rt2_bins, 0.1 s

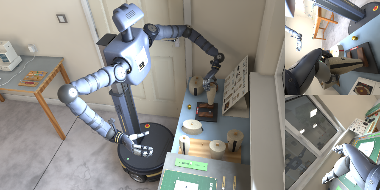R 381 -481 459, 83 55 -10, 56 -82 12, 96, tips 15 -12 123, 21 106 124, 4 106 125, -13 107 122, -28 104 102. L 497 258 203, 38 -42 -82, 73 68 0, 56, tips 15 -13 124, 21 -84 125, 4 -82 125, -13 -77 122, -28 -79 109. Base. Camera 831 -1106 1477, -42 61 -68, 88 44 -15

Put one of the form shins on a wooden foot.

0 128 128 128 128 128 128 0 128 128 128 128 128 128 128 128 128 128 128 128 128 128 128 128 128 126 128 128 128 147 128 128 128 128 128 128 128 128 128 128 128 128 128 128 128 128 128 128
